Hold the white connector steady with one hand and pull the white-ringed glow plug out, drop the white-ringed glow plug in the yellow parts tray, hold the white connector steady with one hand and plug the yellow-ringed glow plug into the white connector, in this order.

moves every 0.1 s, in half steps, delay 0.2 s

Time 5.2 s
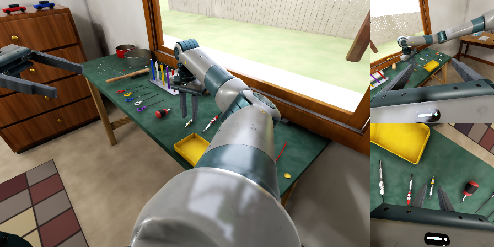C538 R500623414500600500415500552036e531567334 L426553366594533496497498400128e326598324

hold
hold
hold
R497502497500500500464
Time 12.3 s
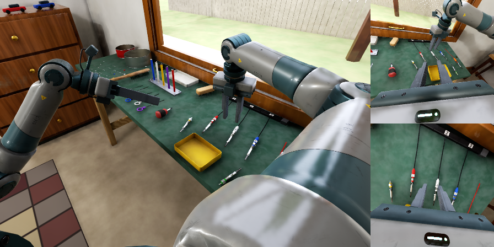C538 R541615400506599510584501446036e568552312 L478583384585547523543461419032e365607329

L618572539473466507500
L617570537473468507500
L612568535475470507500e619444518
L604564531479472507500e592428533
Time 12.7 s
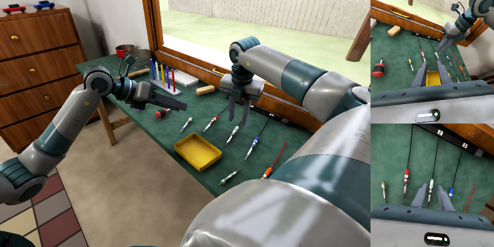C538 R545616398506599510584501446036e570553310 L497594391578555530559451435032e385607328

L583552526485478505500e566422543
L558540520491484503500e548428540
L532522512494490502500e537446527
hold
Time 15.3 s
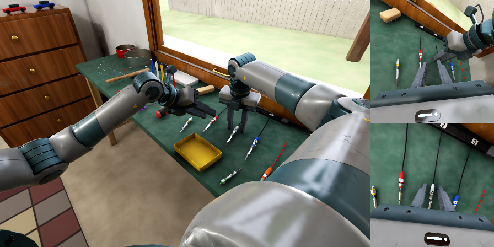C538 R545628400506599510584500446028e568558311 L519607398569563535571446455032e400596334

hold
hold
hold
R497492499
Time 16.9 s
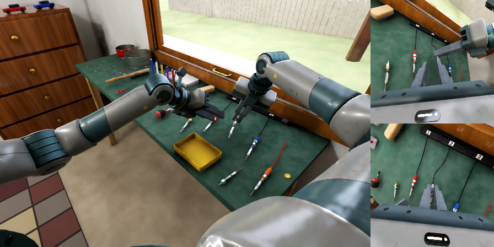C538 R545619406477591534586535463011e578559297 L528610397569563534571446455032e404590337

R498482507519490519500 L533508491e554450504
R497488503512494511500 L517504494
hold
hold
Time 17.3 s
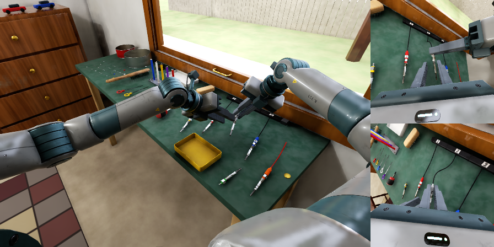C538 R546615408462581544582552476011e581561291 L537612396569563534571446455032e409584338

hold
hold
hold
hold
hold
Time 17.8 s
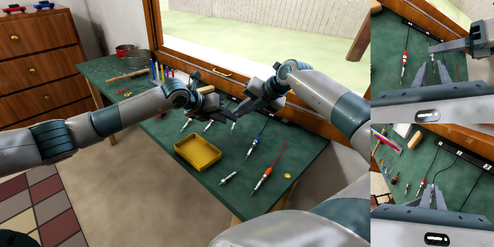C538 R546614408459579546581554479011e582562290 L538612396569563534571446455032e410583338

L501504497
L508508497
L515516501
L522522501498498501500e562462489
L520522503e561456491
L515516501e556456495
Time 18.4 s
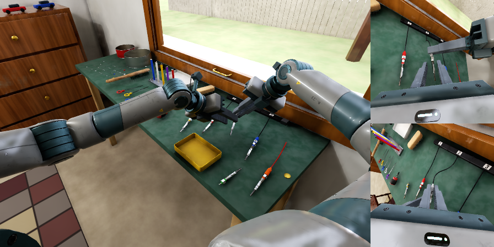C538 R546614408459579546581554479011e582562290 L539613396569563534571446455032e412583337

L506508500
hold
R497498497500500500500
L496500495500500500468
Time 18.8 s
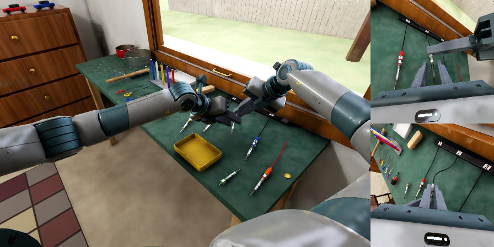C538 R546615408459579546581554479011e582562290 L543616397569564534572446456032e415580338

hold
hold
hold
hold
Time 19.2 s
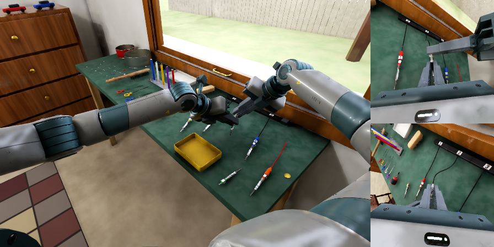C538 R546614408459579546581554479011e582562290 L543616397569564534572446457008e415580338

hold
R499498498 L495498493
R500498500 L495500491
R501498502 L493500486
R501498504 L492502482
L490504478
L489504474
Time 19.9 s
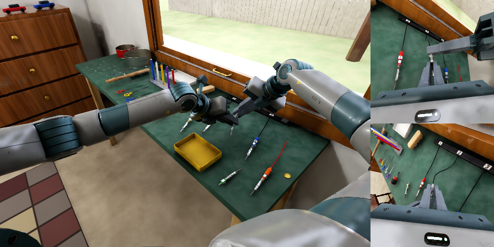C538 R546614408459579545581555479011e581562290 L543616397569564535572446457008e415580338

L487504469
R504496505 L486506467
R501496502 L486506467
R495502491 L488504477
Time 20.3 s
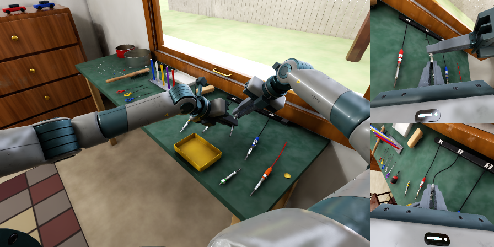C538 R545615408458579544581555479011e581562291 L542617395569563535572446457008e414582337

L490504484
L494502489
hold
hold
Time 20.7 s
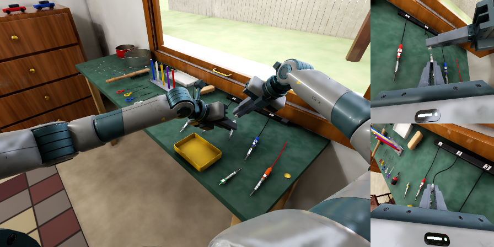C538 R546614408459579546581554479011e582562290 L540618391569564534572446457008e411584337

hold
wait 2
L496498495
L494498494
hold
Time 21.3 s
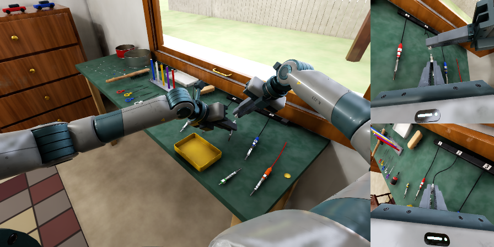C538 R546614408459579546581554479011e582562290 L540618391569564534572446457008e411584337

hold
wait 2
L494496489496498501500
L492490482489498506500
L484482472482494510500
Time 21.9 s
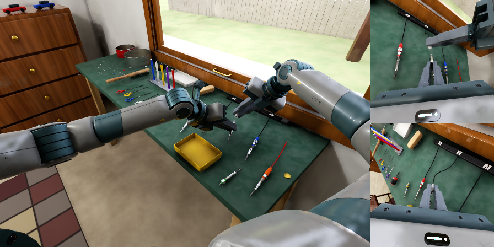C538 R546614408459579546581554479011e582562290 L540618390569564534572446457008e410585337

L477478464476490517500
L463482460478484522500
L453486463486478526500e539438514
L441494470494472532500e533434516
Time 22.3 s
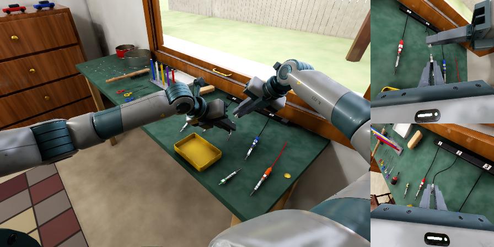C538 R546614408459579546581554479011e582562290 L538616388565569531575446463008e411582338

L432498475501468534500e533434516
L426500477506468534500e536434513
R497498499 L426502475506466536500e539432508
L424502476506466536500e549436502
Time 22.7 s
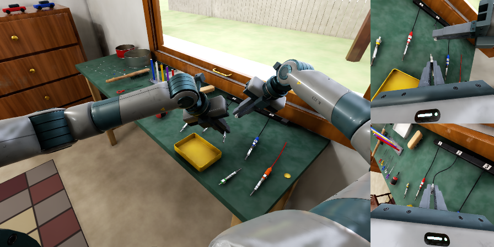C538 R546614408459579546581554479011e582562290 L531614382549580535587456476008e412575341

L425502473504466537500
L425502473502466535500
L426502471500466536500e562458483
L431508471499468534500e562454483
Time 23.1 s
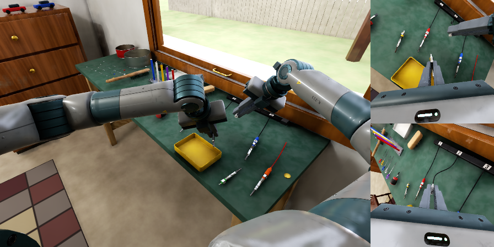C538 R546614408459579546581554479011e581562290 L519615379527586544596474492008e414567344

L438516475500472530500e557462482
L454536482500478523500e557482476
R497500497 L471552489500484517500
L483554493500488511500
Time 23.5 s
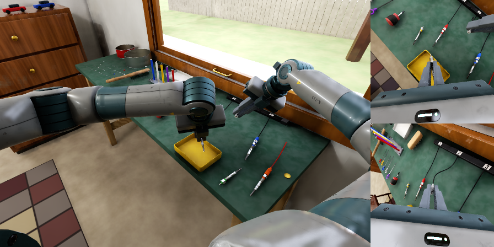C538 R546614408459579546581554479011e581562290 L509616375503588547599492509008e418562343

L490546495
L494528496
hold
hold
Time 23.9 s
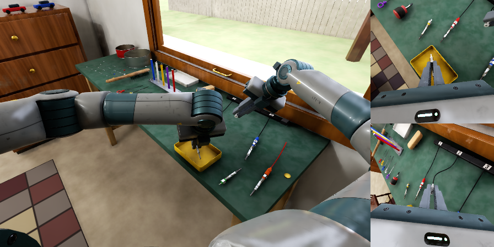C538 R546614408459579546581554479011e581562290 L505623374493588547599500516008e422564341

hold
hold
hold
L499500498498500501515
hold
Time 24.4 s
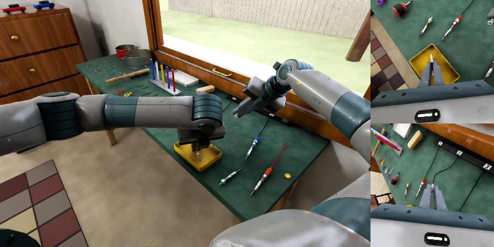C538 R546614408459579546581554479011e581562290 L505625374492588547599500517008e422565340

hold
L497500497
hold
hold
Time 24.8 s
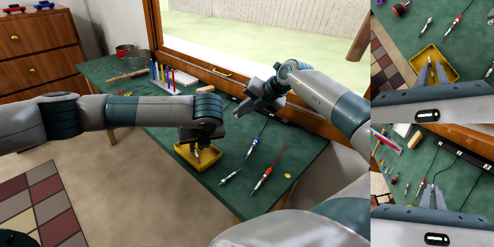C538 R546614408459579546581554479011e581562290 L505625374492588546599500517023e422565340

hold
L497502497
hold
hold
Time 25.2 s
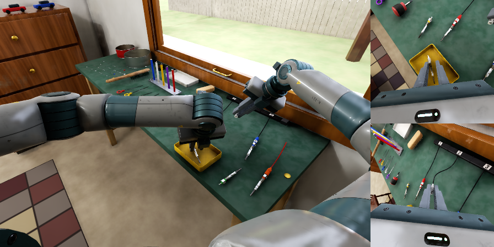C538 R546614408459579546581554479011e581562290 L505625374492588546599500517023e422565340

L497486497
L497466499500502500500
L496440506500510500500
L493428517498518501513
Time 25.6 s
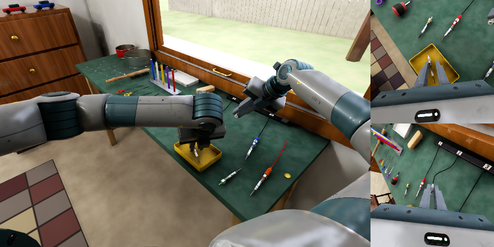C538 R546614408459579546581554479011e581562290 L505624374492588546599500517023e422565340

L487436541496530499500
L482458564494538500500
L476480583494546500500
L474494590492548501500
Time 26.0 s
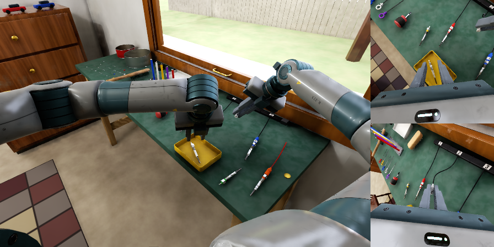C538 R546614408459579546581554479011e581562290 L504614378497589545600501506036e419559344

L472504595492550501500
L472512597492550501500
L470520597494550500500
L472524595494548500500
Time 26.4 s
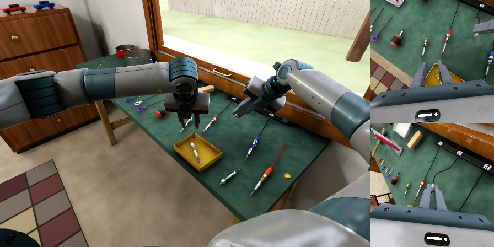C538 R546614408459579546581554479011e581562290 L501613392507591541598501480036e410555349

L473522579496542499500
L478518559496532499500
L486510532
hold
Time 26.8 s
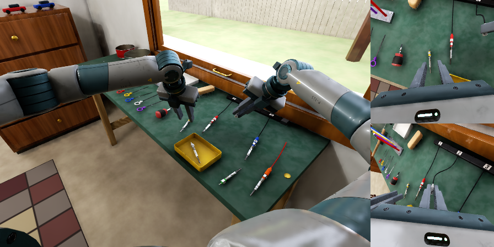C538 R546614408459579546581554479011e582562290 L497617407516593534590501456036e404555351

L496502501
hold
hold
L497500497
hold
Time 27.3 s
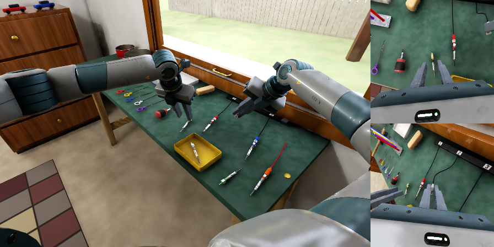C538 R546614408459579546581554479011e582562290 L496618410518593532587500451036e402555351

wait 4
L499506498
L500514500
L504530505500502500500
L507540508
L508544510
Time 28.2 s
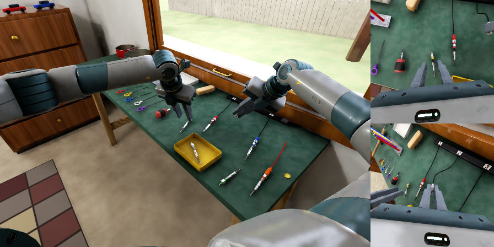C538 R546614408459579546581554479011e582562290 L496619411518593532587500451036e403555351

L505540509
L504530505
L499520503
hold
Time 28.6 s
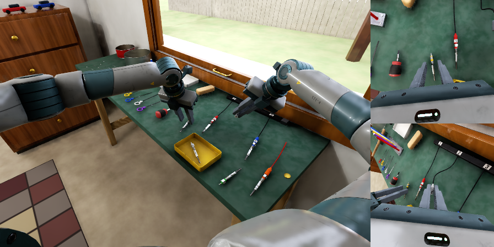C538 R546614408459579546581554479011e582562290 L498625412518593532587500451036e407558349

L497504497
hold
L497502497500500500464
hold
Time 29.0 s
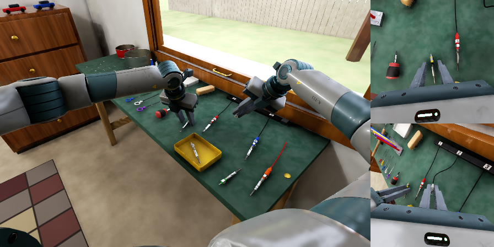C538 R546614408459579546581554479011e582562290 L499627413518593532587500451036e408559349

hold
hold
hold
hold
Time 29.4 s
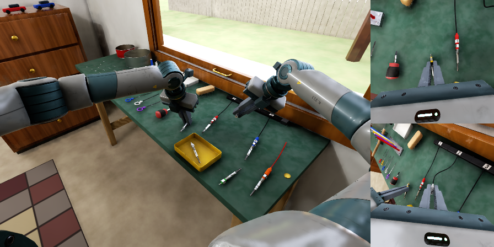C538 R546614408459579546581554479011e581562290 L499627413518593532587500451008e408559348

L496490495
L496476495
L502450493499500496500
L510430486496498489500
L531430472491496480500
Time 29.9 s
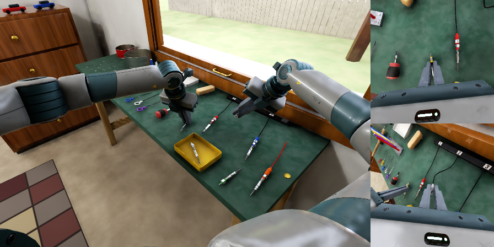C538 R546615408459579546581554479011e581562290 L499627413518593532587500451008e408558349

L551446457486494473500
L571466443482494466500
L585484434480494460500
L593494432483494457500
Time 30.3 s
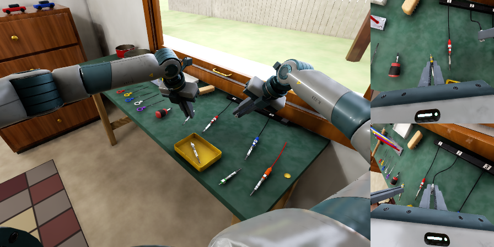C538 R546614408459579546581554479011e582562290 L503617411525592529587491452008e406555350

L595500433487496456500
L598504434494498453500
L599508438501498453500
L596510441505500454500
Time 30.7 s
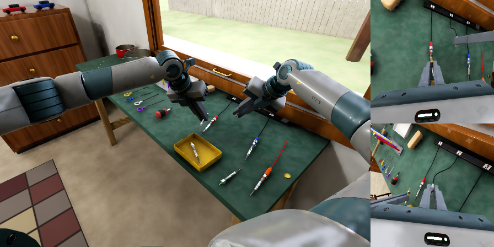C538 R546614408459579546581554479011e582562290 L517615401544587521584468457008e407560349

L590510449506500456500e547566458
L572506470505500465500
L554504492502500474500
L532500508501500485500
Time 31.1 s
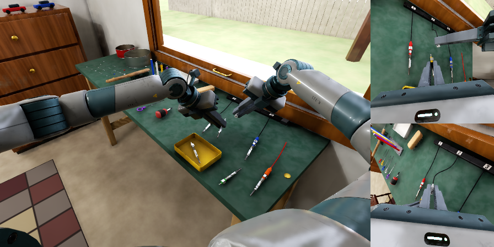C538 R546614408459579546581554479011e582562290 L533616392564574521574449457008e407571345

L517500513
hold
L499498503
hold
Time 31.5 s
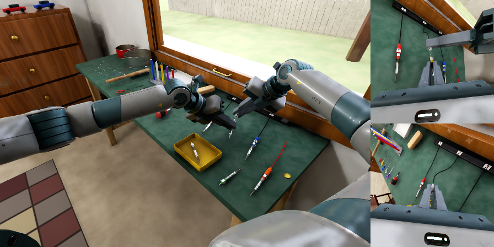C538 R546614408459579546581554479011e582562290 L540617392572566522568441457008e410576342

hold
hold
hold
hold
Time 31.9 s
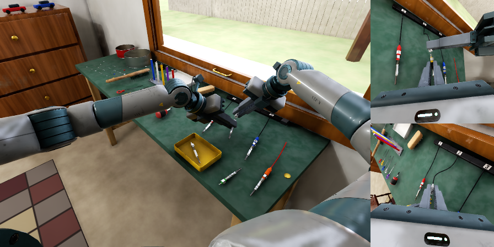C538 R546614408459579546581554479011e582562290 L541617393572566522568440457008e411576342

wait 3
L497498497
L498496501
L501496502
L502496506
L500496506
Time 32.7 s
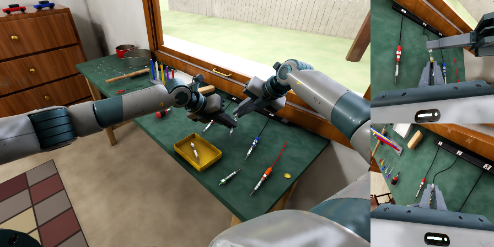C538 R546614408459579546581554479011e582562290 L541617393572566522568440457008e411575342

R498500494 L501494508
L499494509
R495500491 L499494509
R494500489 L500492513
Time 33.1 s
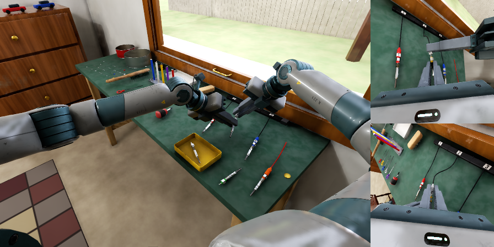C538 R546614408459579546581554479011e582562290 L542616395572566521568440457008e413574341

R492502488 L501492515
R491502486 L502492516
R490504482 L502492518
L500492519503496497500
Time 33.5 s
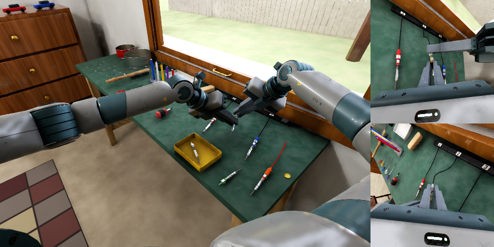C538 R546614408460578548581554479011e582562289 L543616396572567520568440457008e414573341

hold
R491508486 L493492511
R492508490 L491494505
R494506494 L490496501
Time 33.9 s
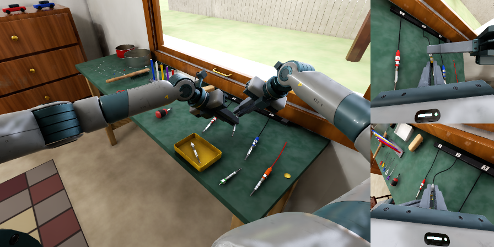C538 R546613408460578549581555479011e582562288 L543616396572567519567440457008e416572341

R497506497 L490496497
hold
hold
L492494496502498499500
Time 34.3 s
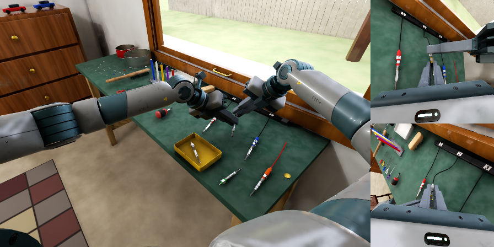C538 R546614408459578547581555479011e582562290 L543616396572566521568440457008e415573341

R501502496 L494496496
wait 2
R499498496506496500500
R497496497513492500500 L491496493
R495494498515490499500 L490498489
